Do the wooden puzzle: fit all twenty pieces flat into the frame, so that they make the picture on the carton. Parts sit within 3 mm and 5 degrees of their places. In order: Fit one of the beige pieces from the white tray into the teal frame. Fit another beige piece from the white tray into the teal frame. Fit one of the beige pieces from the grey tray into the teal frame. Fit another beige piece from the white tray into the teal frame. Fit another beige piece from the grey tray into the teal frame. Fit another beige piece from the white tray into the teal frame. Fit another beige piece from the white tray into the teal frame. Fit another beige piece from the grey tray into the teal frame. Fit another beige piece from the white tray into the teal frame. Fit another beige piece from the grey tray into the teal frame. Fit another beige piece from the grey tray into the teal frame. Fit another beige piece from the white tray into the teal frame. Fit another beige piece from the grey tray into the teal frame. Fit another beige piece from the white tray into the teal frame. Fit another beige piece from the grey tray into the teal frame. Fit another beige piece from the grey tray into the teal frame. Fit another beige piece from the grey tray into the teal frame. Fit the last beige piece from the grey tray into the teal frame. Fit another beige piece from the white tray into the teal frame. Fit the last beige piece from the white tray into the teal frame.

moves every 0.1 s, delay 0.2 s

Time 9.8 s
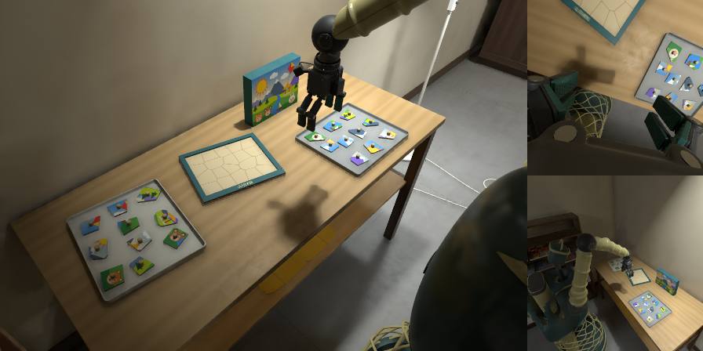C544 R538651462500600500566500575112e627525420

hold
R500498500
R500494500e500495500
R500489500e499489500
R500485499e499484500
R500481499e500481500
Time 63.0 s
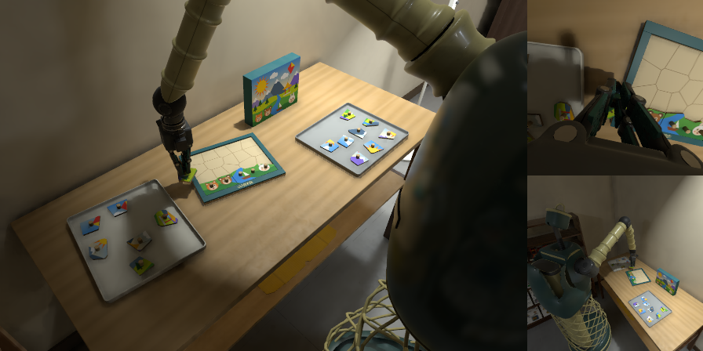C544 R440696463500600499594500533010e498534451

R524505513501535500500e500496495
R521506511500532499500
R518506509500528499500
R513505507500520500500
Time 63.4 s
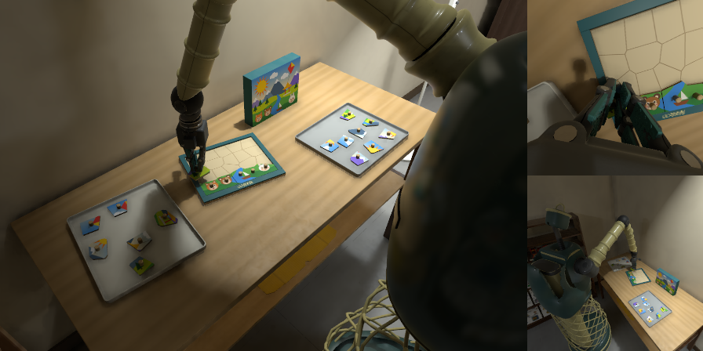C544 R450698469500600500598500480010e498532449

R509504504500513500500
R505503502500507500500
R502502501500503500500
hold
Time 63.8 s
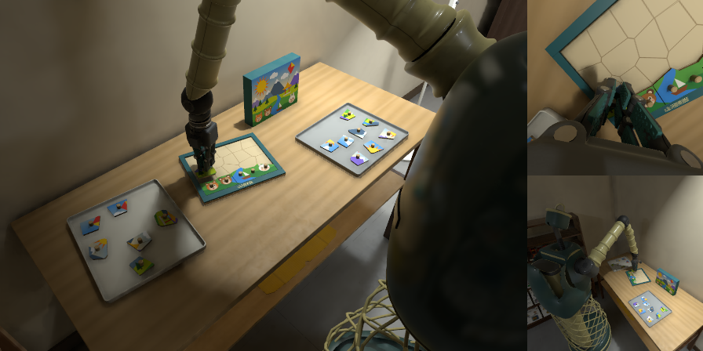C544 R454700471500600500591500459010e498533448

hold
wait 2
R500505500
R500511501
R500511501
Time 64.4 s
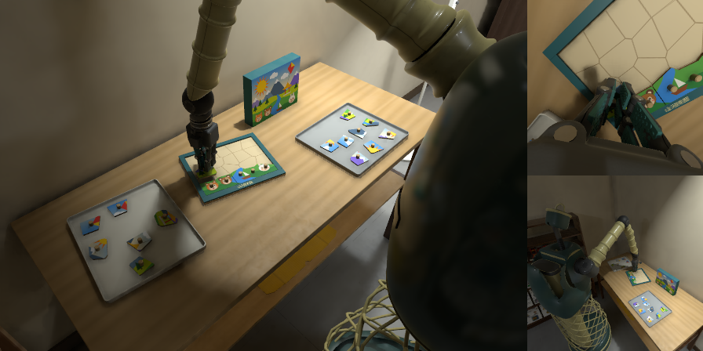C544 R454700471500600500591500458010e497534449

R500508500
R501505498
R501503497
R500503497
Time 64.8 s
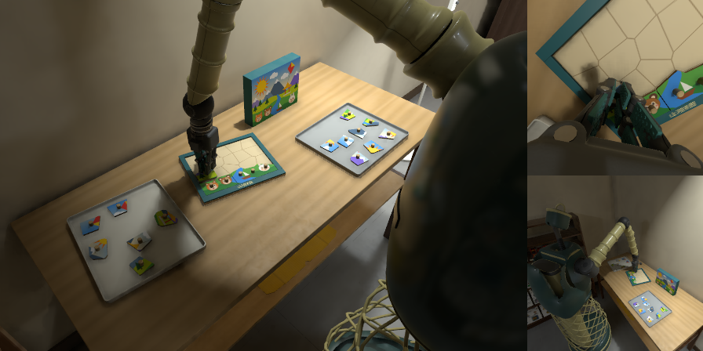C544 R454705472500600500591500458010e496537449

R500503499
hold
hold
hold
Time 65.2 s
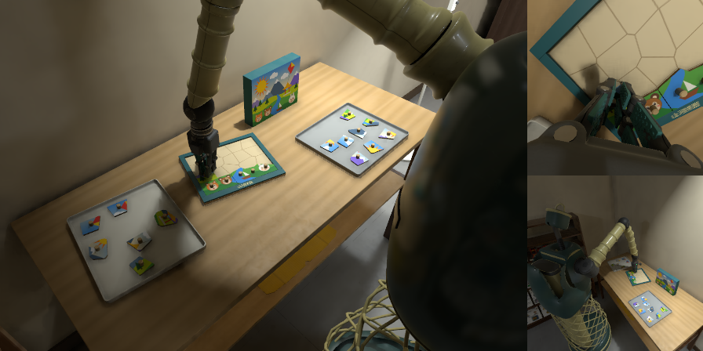C544 R454706471500600500591500458010e496538449

R500500500500501500515
R500500500500501500512
hold
R500500499
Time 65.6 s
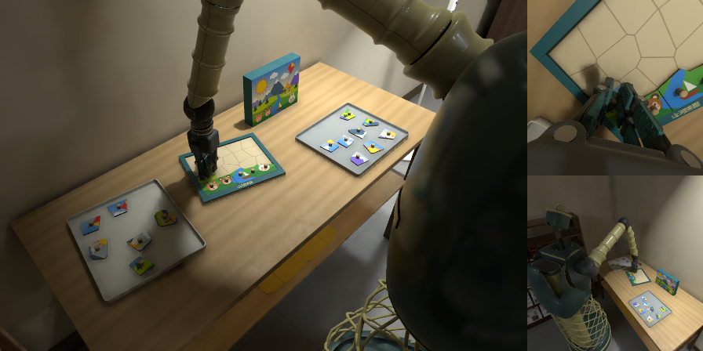C544 R454706471500600499590500457026e496538449

R499494498
R498484495
R494480487501497500500
R489484475501493500500
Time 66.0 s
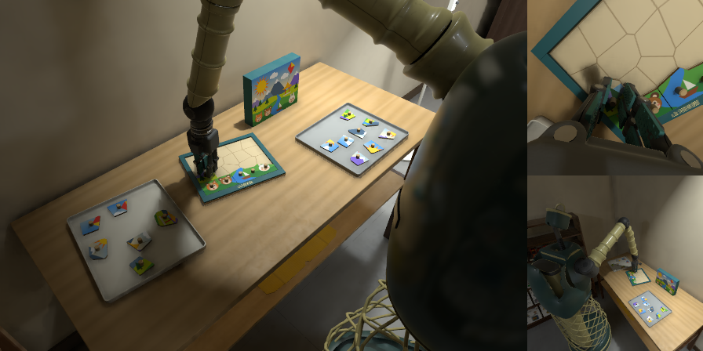C544 R454703470500600500590500457023e496535448

R483488462500489499500
R478490452500485499500
R476491446500482500500e492495469
R477493445500482500500
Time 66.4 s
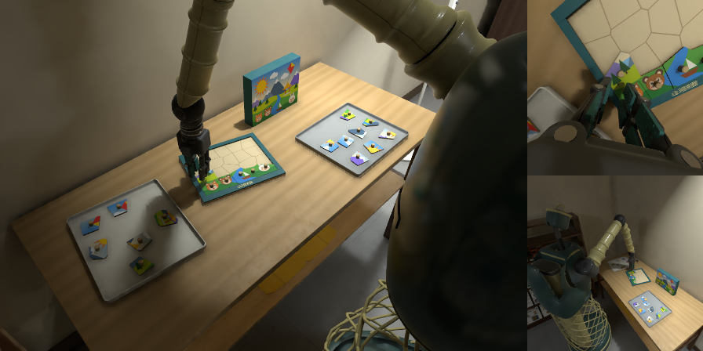C544 R447697455500600500596500472023e494531436

R476495445499482500500
R475497445499482500500
R476499446499482500500
R477501446500482500500
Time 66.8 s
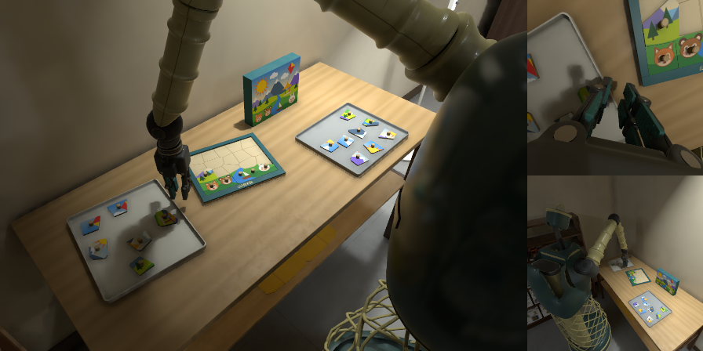C544 R436695431500600500600500500023e490530422

R476504445500482501500
R475506445499482501500
R478507449499483500500e491514479
R481507456500485500500e492514482
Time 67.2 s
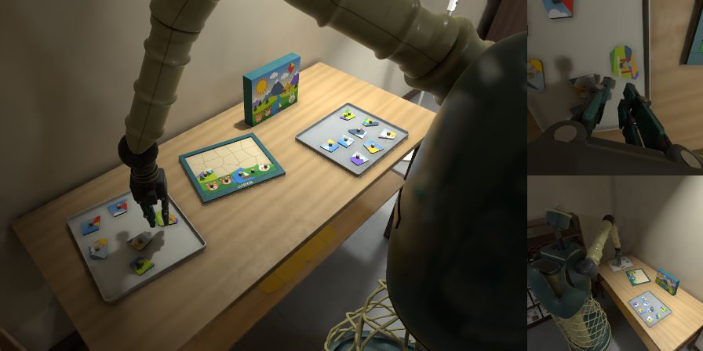C544 R426696407500600500596500527023e486535407

R485507466500488500500e493513485
R489506476499492501500
R494505485499496501500
R497503493500498500500
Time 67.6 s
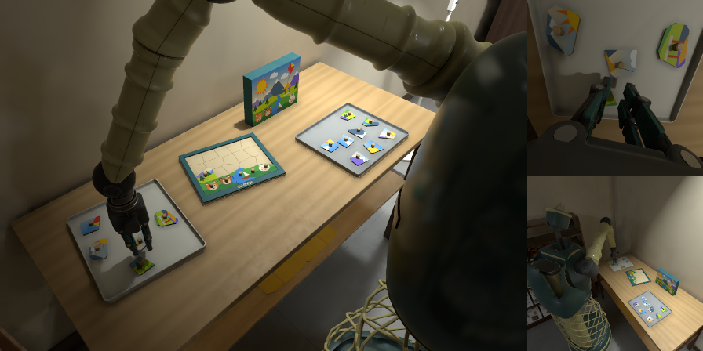C544 R419699391500600500590500544023e483541400

R499502497500499500500
hold
R500500500
hold
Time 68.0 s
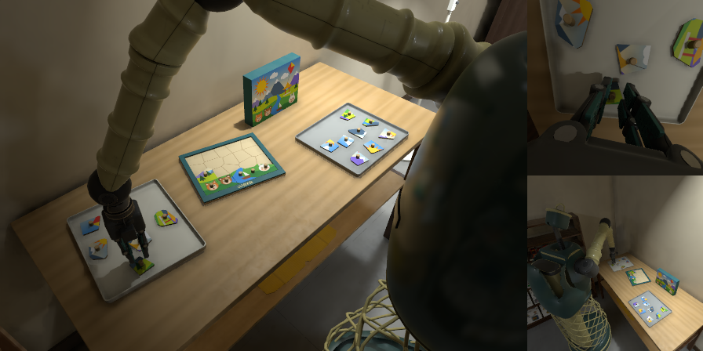C544 R418701389500600500589500546023e482542399

hold
R500505500
R500510500
R500513500
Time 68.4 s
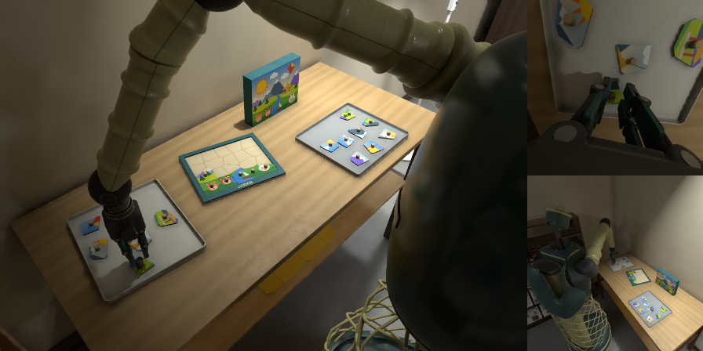C544 R418701389500600500589500546023e482542399

R500512500
R500508500
R500504500
hold
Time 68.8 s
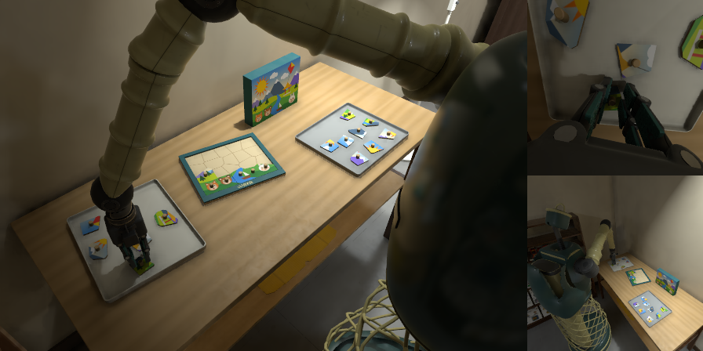C544 R418706389500600500589500546023e480546399

hold
hold
R500500499500500500477
hold
hold
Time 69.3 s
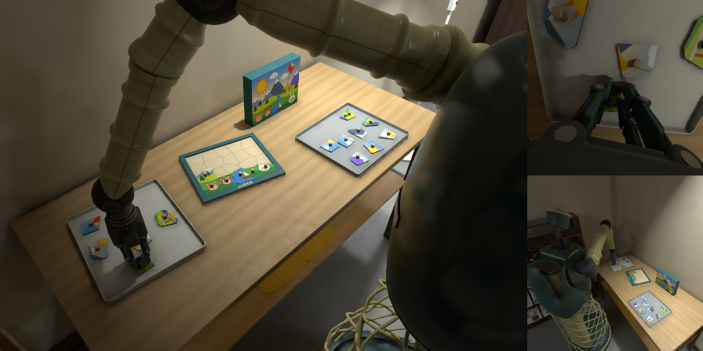C544 R418707389500600500589500546019e480547399

hold
R501492502
R503479504
R507474512500501500500
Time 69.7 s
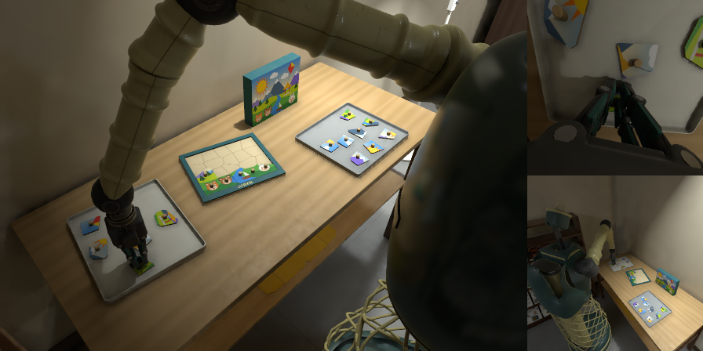C544 R418706389500600500589500546010e480546399

R512481523500502500500
R518489535500504500500
R523492546500505500500
R527491550500506500500
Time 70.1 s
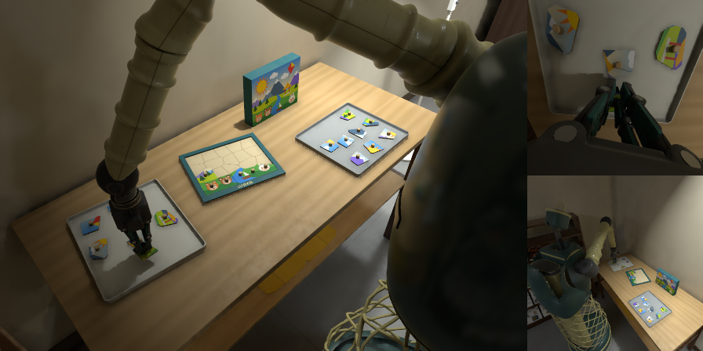C544 R423697399500600500590500543010e485537405

R528492550500506499500e513486537
R527494551500506499500
R526497551500506499500
R527499551500506500500
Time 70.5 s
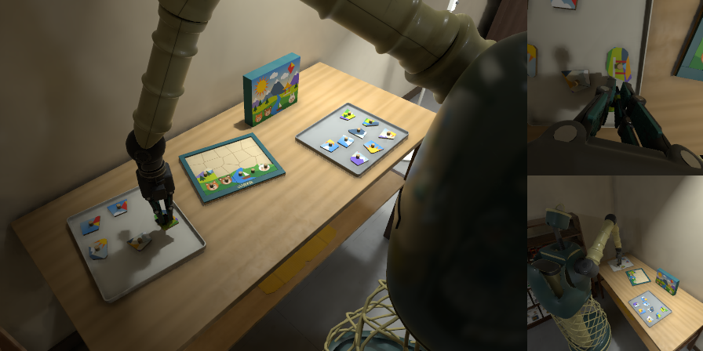C544 R435694421500600500594500535010e490530421

R527499551501506500500
R527500551501506500500
R527503551500506499500
R527505550500506499500e514502538
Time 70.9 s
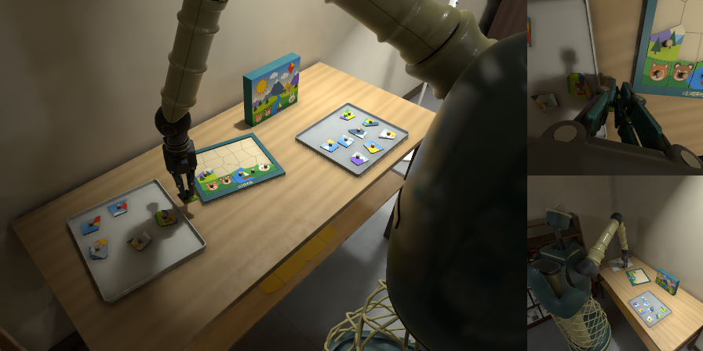C544 R447694444499600500597501526010e496527436

R527506550501506500500e515503537
R525507547501506500500e514504533
R522507541500506500500
R517507532501504500500
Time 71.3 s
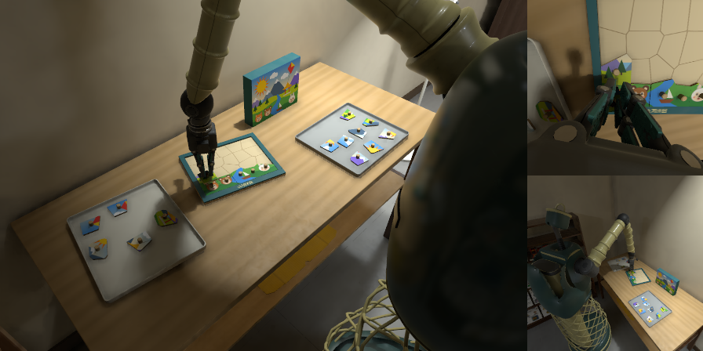C544 R458697466500600500599500517010e503528453

R512506522501503500500
R507504513
R503502506
R502501503
